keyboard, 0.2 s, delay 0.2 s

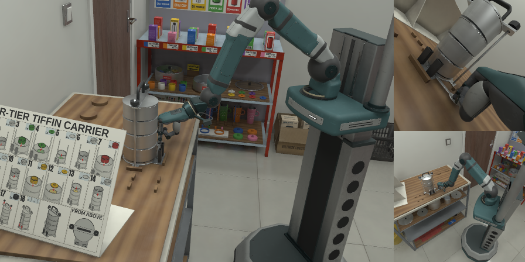R -88 693 1301, -35 93 -9, -90 -36 -23, 0, tips 21 44 80, 17 47 124, 6 44 74. Base. Camera 1620, 3 45 90, 100 -6 0

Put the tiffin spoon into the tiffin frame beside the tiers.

> a1 w8 e1
